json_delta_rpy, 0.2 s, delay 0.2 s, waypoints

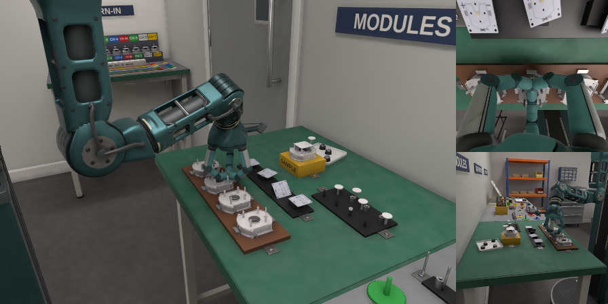R 364 59 25, 0 0 -100, -65 -76 0, 0, tips 0 -8 135, 8 4 135, -8 5 136. Base. Camera -45 -535 429, 52 75 -42, 82 -57 -2

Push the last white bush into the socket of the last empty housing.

{"arm": {"position": {"x": 0.0, "y": 0.0, "z": 10.0}, "rotation": {"roll": -0.7, "pitch": -0.6, "yaw": 0.2}, "grip": 0.07, "thumb": {"thumb_x": 0.0, "thumb_y": -5.9, "thumb_z": 0.7}, "index": {"index_x": 3.0, "index_y": 2.0, "index_z": -1.0}, "middle": {"middle_x": -3.5, "middle_y": 2.3, "middle_z": -0.2}}}
